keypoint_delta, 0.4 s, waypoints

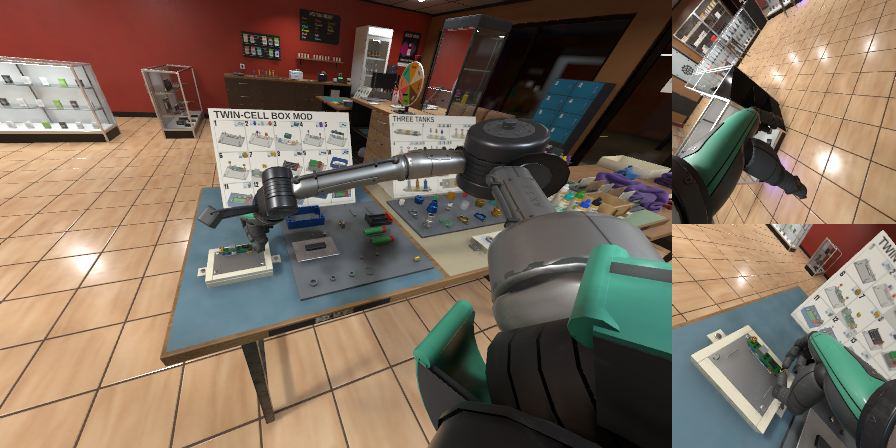R -157 364 396, -4 100 4, -61 -5 79, 2, tips 20 35 105, 19 58 108, 6 44 72, -10 40 65, -21 40 59. L -543 102 -3, 0 100 0, 95 0 -31, 96, tips 15 12 123, 21 -106 124, 4 -106 125, -13 -107 122, -28 -104 102. Base. Head -40 30. Camera 400, 5 59 81, 100 -9 0

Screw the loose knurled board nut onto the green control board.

R500500500497499504502500497t487501500i508499500m500500499r500500500l500500500 L500500500 B500500500
